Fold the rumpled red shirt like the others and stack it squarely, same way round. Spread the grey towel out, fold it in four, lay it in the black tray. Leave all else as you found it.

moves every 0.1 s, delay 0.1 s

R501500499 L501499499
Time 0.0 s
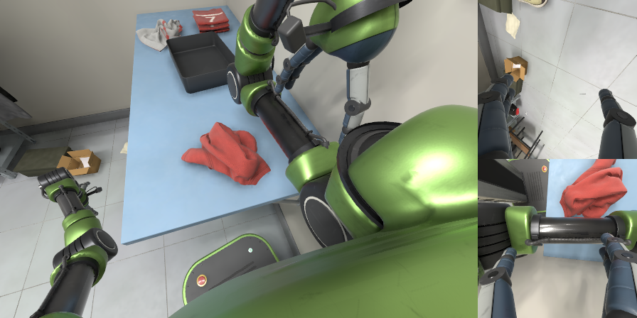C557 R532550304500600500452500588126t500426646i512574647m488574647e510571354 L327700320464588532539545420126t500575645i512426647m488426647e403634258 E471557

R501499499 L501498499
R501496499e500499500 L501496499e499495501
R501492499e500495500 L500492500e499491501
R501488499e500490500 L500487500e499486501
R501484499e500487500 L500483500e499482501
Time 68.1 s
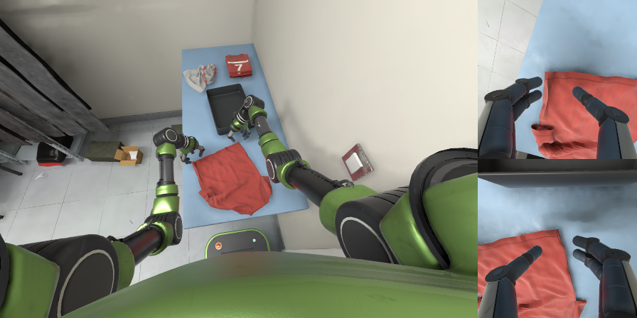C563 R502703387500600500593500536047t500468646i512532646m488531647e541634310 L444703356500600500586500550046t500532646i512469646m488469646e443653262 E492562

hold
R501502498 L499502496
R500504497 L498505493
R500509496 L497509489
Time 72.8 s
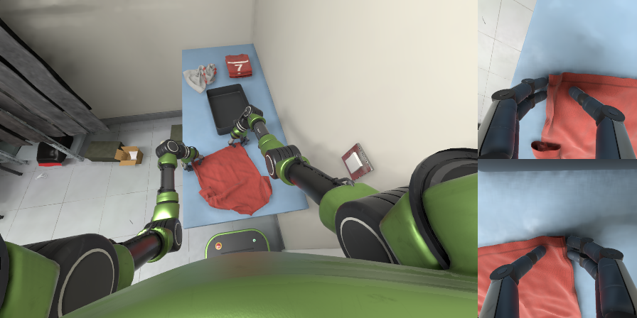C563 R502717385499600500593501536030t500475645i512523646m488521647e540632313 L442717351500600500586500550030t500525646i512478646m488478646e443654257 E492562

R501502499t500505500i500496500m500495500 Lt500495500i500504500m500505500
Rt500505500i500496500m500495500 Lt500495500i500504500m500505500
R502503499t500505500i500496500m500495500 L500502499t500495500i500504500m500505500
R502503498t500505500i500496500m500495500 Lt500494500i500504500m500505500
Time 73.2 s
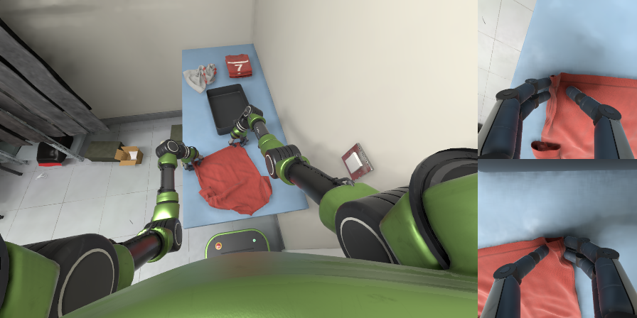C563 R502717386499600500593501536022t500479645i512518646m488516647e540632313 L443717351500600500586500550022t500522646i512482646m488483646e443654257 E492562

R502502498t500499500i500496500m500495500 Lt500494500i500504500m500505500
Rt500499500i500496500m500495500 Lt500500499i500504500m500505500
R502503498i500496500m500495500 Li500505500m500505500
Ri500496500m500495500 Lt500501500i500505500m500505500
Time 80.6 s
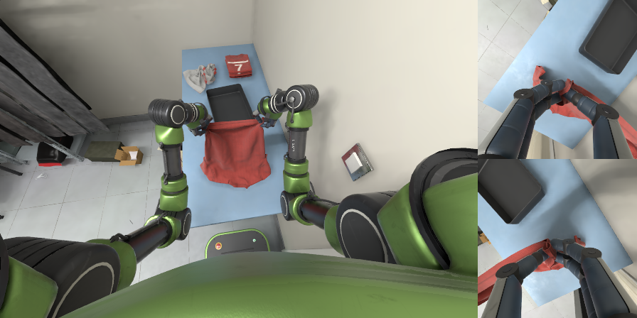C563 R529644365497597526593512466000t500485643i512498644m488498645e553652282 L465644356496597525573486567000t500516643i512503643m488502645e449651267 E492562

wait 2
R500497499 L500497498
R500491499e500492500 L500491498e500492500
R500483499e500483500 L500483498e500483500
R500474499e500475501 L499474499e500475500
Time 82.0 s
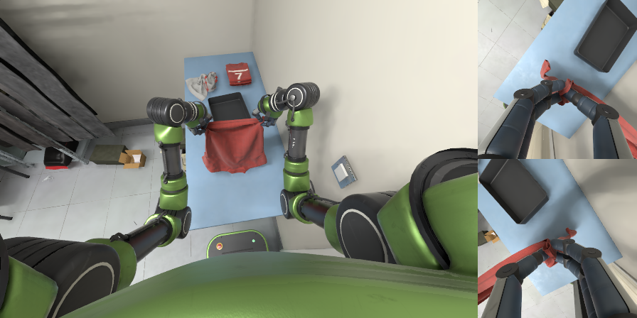C563 R529642365497597526593512466000t500485643i512498644m488498645e553651283 L465643356496597525573486567000t500516643i512503643m488502645e449651268 E492562

R500470499e500471500 L500470499e500471500
R500473499e500472498 L500473499e499472498
R500480498e500476496 L500480499e499476496
R500489498
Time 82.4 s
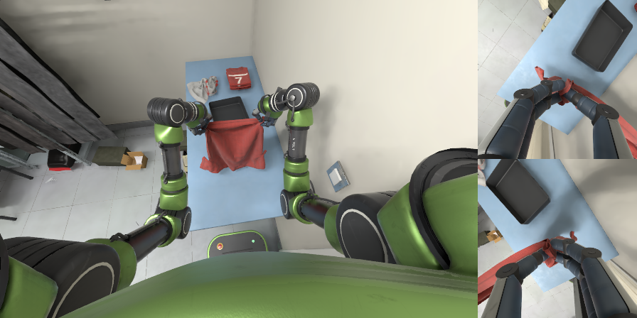C563 R529643365497597526593512466000t500485643i512498644m488498645e553651283 L465643356496597525573486567000t500516643i512503643m488502645e449651268 E492562

L499495498
hold
hold
hold
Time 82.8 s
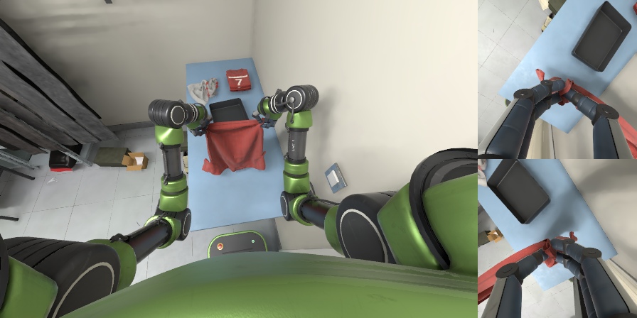C563 R529644365497597526593512466000t500485643i512498644m488498645e553652282 L465644356496597525573486567000t500516643i512503643m488502645e449651267 E492562

hold
hold
hold
hold
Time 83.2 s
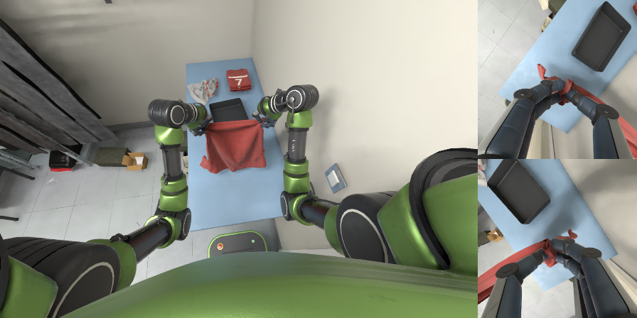C563 R529644365497597526593512466000t500485643i512498644m488498645e553652282 L465644356496597525573486567000t500516643i512503643m488502645e449651267 E492562

hold
hold
hold
hold
hold
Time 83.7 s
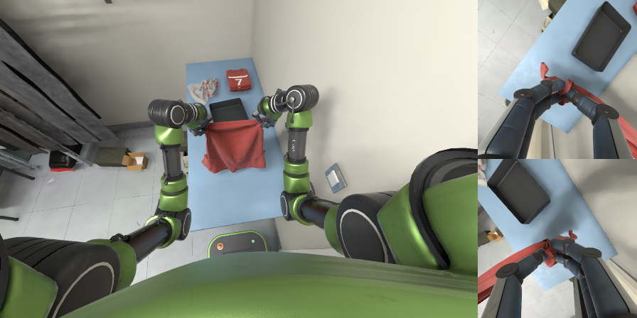C563 R529644365497597526593512466000t500485643i512498644m488498645e553652282 L465644356496597525573486567000t500516643i512503643m488502645e449651267 E492562

hold
hold
hold
hold
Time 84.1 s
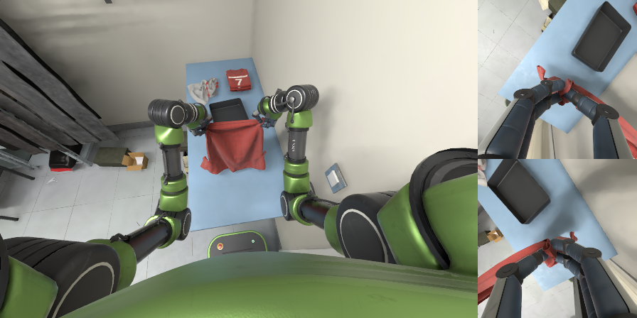C563 R529644365497597526593512466000t500485643i512498644m488498645e553652282 L465644356496597525573486567000t500516643i512503643m488502645e449651267 E492562

hold
hold
hold
hold
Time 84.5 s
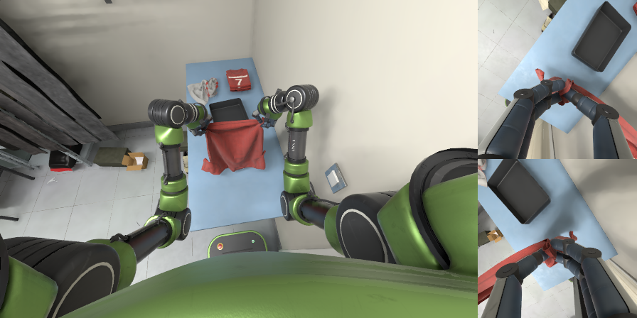C563 R529644365497597526593512466000t500485643i512498644m488498645e553652282 L465644356496597525573486567000t500516643i512503643m488502645e449651267 E492562

hold
hold
hold
B499500500
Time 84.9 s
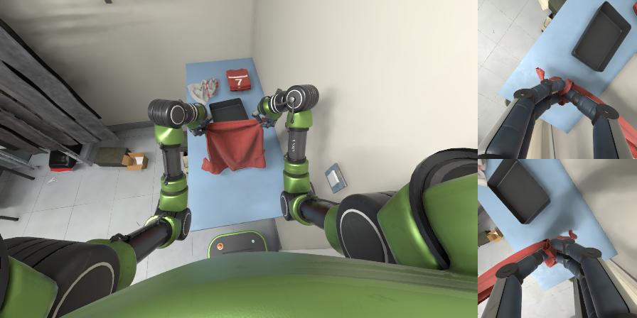C563 R529644365497597526593512466000t500485643i512498644m488498645e553652282 L465644356496597525573486567000t500516643i512503643m488502645e449651267 E492562

B492500500
B481500500
B468500500
B457500500
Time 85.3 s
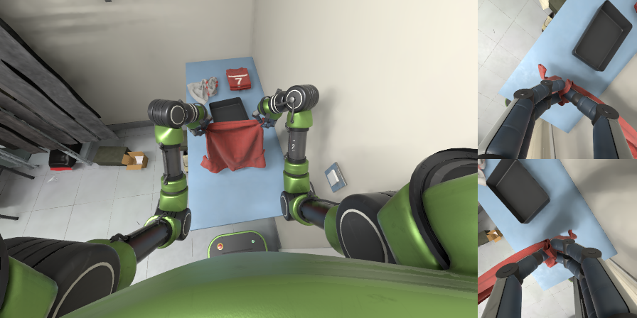C563 R529645364497597525593512466000t500485643i512498644m488498645e554652277 L465645355496597524573487567000t500516643i512503643m488502645e450651262 E492562

B446500500
B439500500
B434500500
B432500500
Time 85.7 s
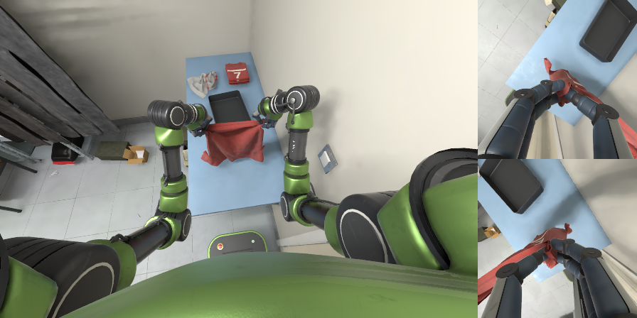C563 R529644364497597526593512466000t500485643i512498644m488498645e553652278 L465644355496597525573486567000t500516643i512503643m488502645e450651263 E492562

B431500500
B433500500
B438500499
B444500499
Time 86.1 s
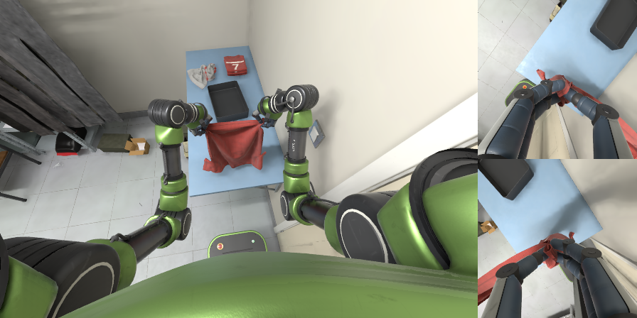C563 R529644365497597526593512466000t500485643i512498644m488498645e553652280 L465644356496597525573486567000t500515643i512503643m488502645e449651265 E492562

B453500500
B464500500
B476500500
B488500500
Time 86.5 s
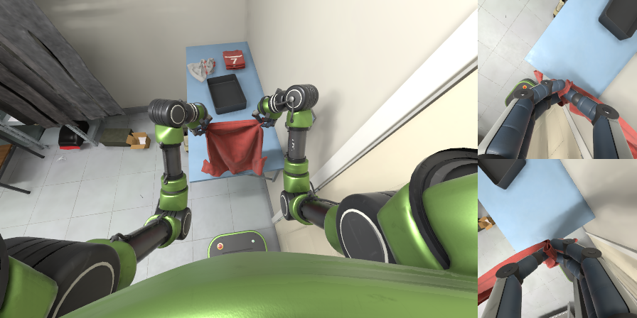C562 R529644367497596526593512466000t500485643i512498644m488498645e552652285 L464644357496597525573486567000t500515643i512503643m488502645e449651270 E492562

hold
R499501503
hold
hold
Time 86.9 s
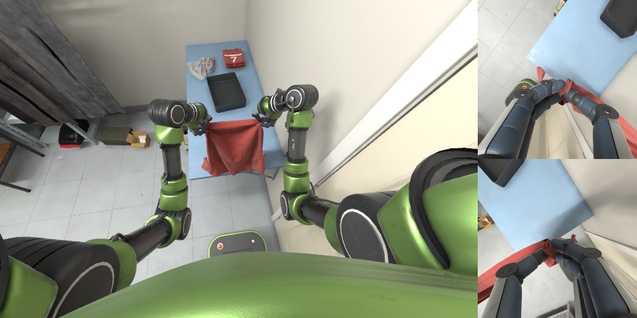C563 R529644366497597526593512466000t500485643i512498644m488498645e553651282 L465644356496597525573486567000t500515643i512503643m488502645e449651267 E492562

hold
hold
hold
L500500500
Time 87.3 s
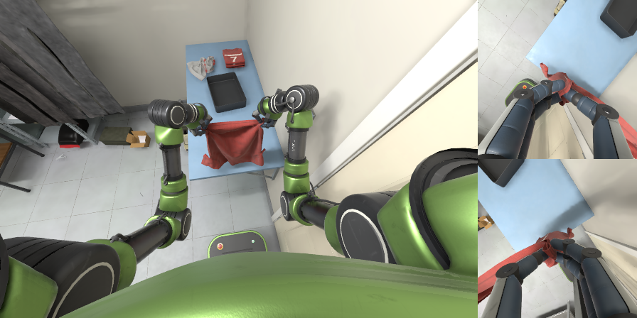C563 R529644365497597526593512466000t500485643i512498644m488498645e553652283 L465644356496597525573486567000t500515643i512503643m488502645e449651268 E492562

hold
hold
hold
hold
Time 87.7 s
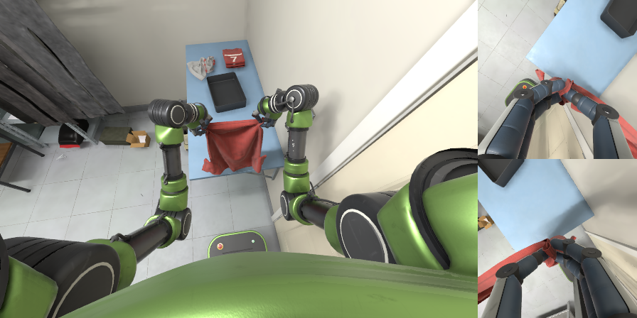C563 R529644365497597526593512466000t500485643i512498644m488498645e553652282 L465644356496597525573486567000t500515643i512503643m488502645e449651267 E492562

hold
hold
hold
hold
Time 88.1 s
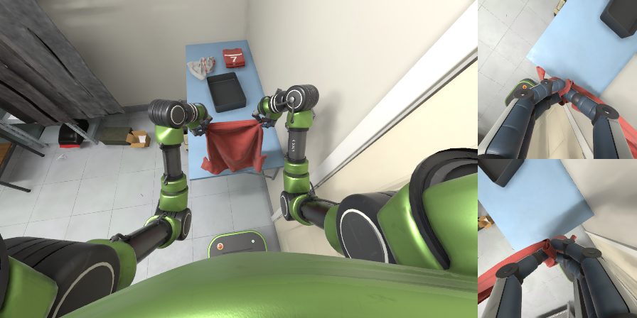C563 R529644365497597526593512466000t500485643i512498644m488498645e553652282 L465644356496597525573486567000t500515643i512503643m488502645e449651267 E492562

hold
hold
hold
hold
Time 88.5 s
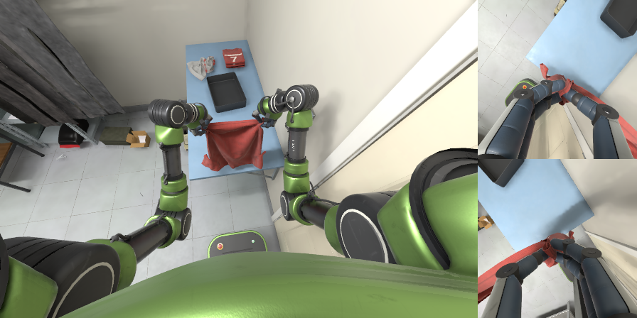C563 R529644365497597526593512466000t500485643i512498644m488498645e553652282 L465644356496597525573486567000t500515643i512503643m488502645e449651267 E492562

hold
hold
hold
hold
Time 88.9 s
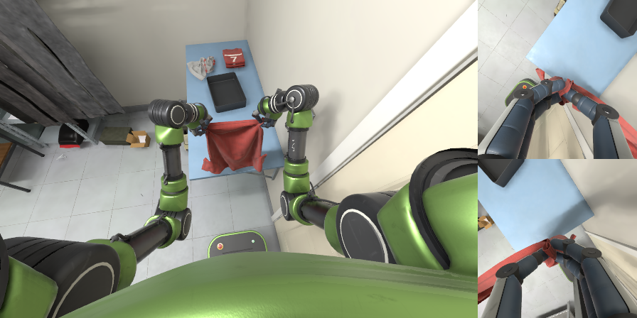C563 R529644365497597526593512466000t500485643i512498644m488498645e553652282 L465644356496597525573486567000t500515643i512503643m488502645e449651267 E492562

hold
hold
hold
hold
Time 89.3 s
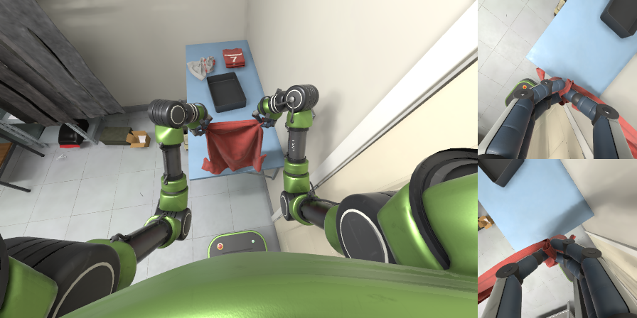C563 R529644365497597526593512466000t500485643i512498644m488498645e553652282 L465644356496597525573486567000t500515643i512503643m488502645e449651267 E492562

hold
hold
hold
hold
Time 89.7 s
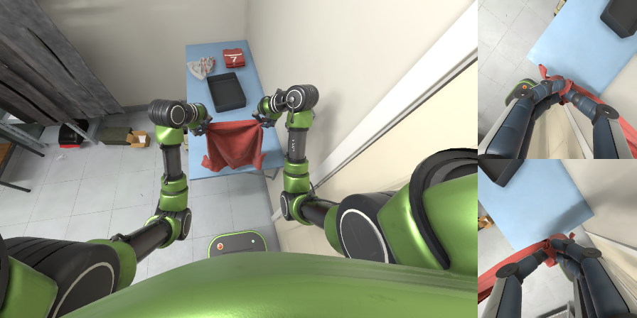C563 R529644365497597526593512466000t500485643i512498644m488498645e553652282 L465644356496597525573486567000t500515643i512503643m488502645e449651267 E492562

hold
hold
hold
hold
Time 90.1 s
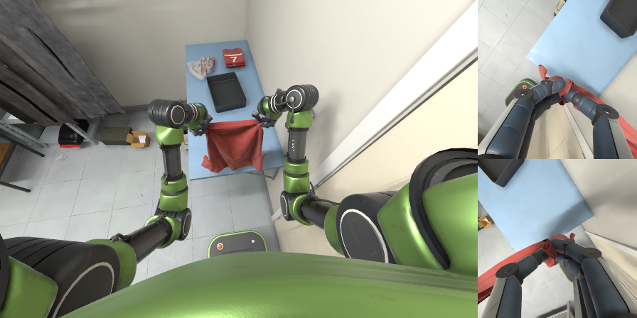C563 R529644365497597526593512466000t500485643i512498644m488498645e553652282 L465644356496597525573486567000t500515643i512503643m488502645e449651267 E492562

hold
hold
hold
hold
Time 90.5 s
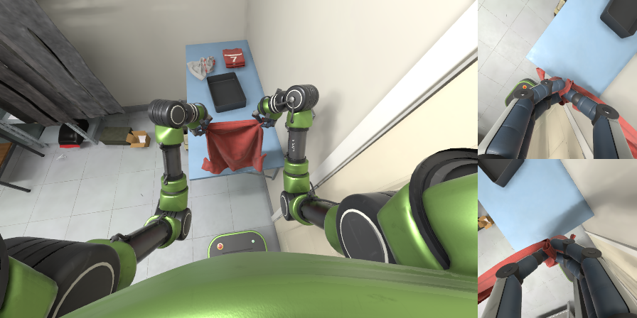C563 R529644365497597526593512466000t500485643i512498644m488498645e553652282 L465644356496597525573486567000t500515643i512503643m488502645e449651267 E492562

hold
hold
hold
hold
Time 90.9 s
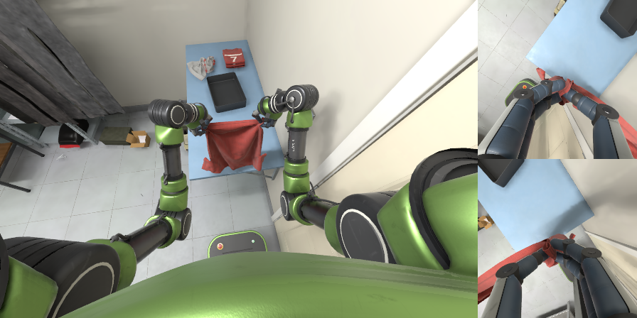C563 R529644365497597526593512466000t500485643i512498644m488498645e553652282 L465644356496597525573486567000t500515643i512503643m488502645e449651267 E492562

hold
hold
hold
R501500495 L501501494
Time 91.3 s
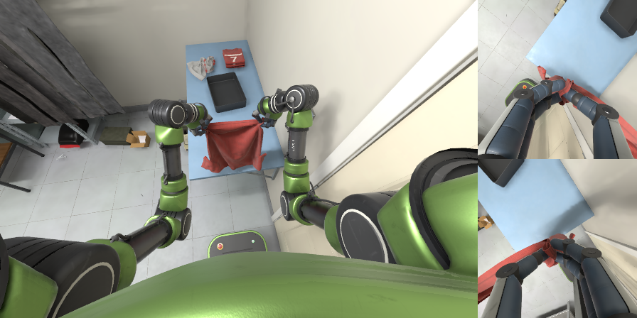C563 R529644365497597526593512466000t500485643i512498644m488498645e553652282 L465644356496597525573486567000t500515643i512503643m488502645e449651267 E492562

R502502490 L501502489
R503505482 L503505481500501500500
R504507475 L504506475
R505511468 L506511468
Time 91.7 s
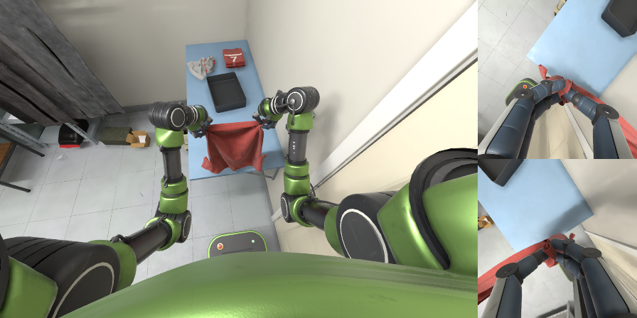C563 R529645363497597526593512466000t500485643i512498644m488498645e553652280 L465645353496597525573486567000t500515643i512503643m488502645e449652265 E492562

R506515465 L506515463501502500500
R506521465500500501500 L506522463
R505527468499499501500 L505527467500503500500
R504534476498498500500 L504534476499504501500
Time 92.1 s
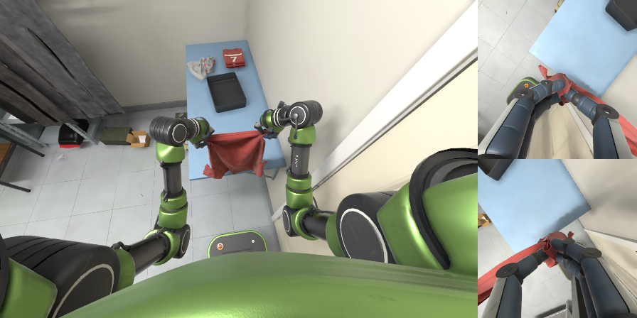C563 R531649353497596526593512466000t500485643i512498644m488498645e554655269 L467649343496597526574486565000t500515643i512503643m488502645e449655253 E492562

R502540485497496499500 L503540484497506501500
R501544492497495498500 L501544491497506501500
R501545495497495499500 L500545495496506501500
R501545496497495499500 L500545496497506500500
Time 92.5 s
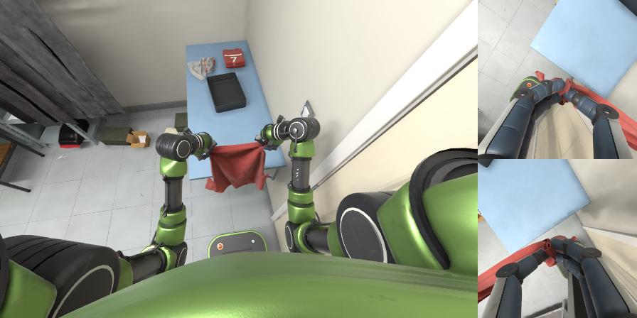C563 R532663347496597523595511470000t500485643i512498644m488498645e555657256 L468663337496597523578488561000t500515643i512503643m488502645e447657240 E492562

R501544496498496499500 L500544496497506500500
R500544496498496498500 L500545496497505500500
R500544496498496498500 L500544496498505501500
R500545497498496499500 L500545497498505501500
